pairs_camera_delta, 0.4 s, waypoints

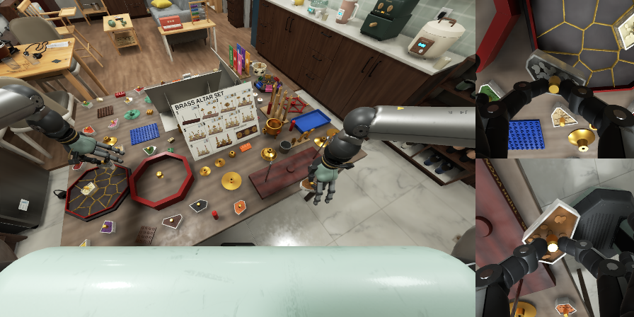R 303 98 638, 1 58 81, 16 80 -58, 8, tips 0 -16 144, 23 77 145, 0 10 147, -23 77 145. L -593 11 690, 3 55 83, -96 24 -12, 8, tips 0 13 144, 23 -79 145, 0 -13 146, -23 -79 145. Base. Head 0 56. Camera 725, 0 -56 -83

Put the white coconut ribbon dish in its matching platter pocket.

R: position x=+0 y=+0 z=+0 grip=-8 thumb thumb_x=+0 thumb_y=+10 thumb_z=-4 index index_x=+0 index_y=+0 index_z=+0 middle middle_x=+0 middle_y=-16 middle_z=-7 ring ring_x=+0 ring_y=+0 ring_z=+0 | L: position x=-82 y=+32 z=+28 rotation rx=-0.1 ry=-14.2 rz=-20.5 grip=-8 thumb thumb_x=+0 thumb_y=-10 thumb_z=-4 index index_x=+0 index_y=+0 index_z=+0 middle middle_x=+0 middle_y=+16 middle_z=-7 ring ring_x=+0 ring_y=+0 ring_z=+0 | base forward=+0 left=+0 turn_left=+0.0 | head pan=+0.1 tilt=-0.1
